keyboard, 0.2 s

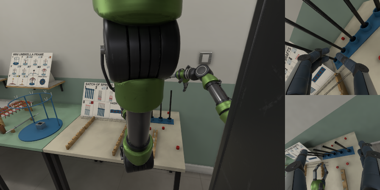R 212 303 880, -18 65 74, 86 47 -20, 126, tips 0 -75 146, 12 74 147, -12 74 147. L -21 511 885, 16 33 93, 43 82 -37, 16, tips 0 17 145, 12 -16 147, -12 -16 146. Base. Camera 1364, -1 40 92, 100 2 0

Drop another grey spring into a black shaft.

L> a17 f30 s9 k8 e5 j10 x1
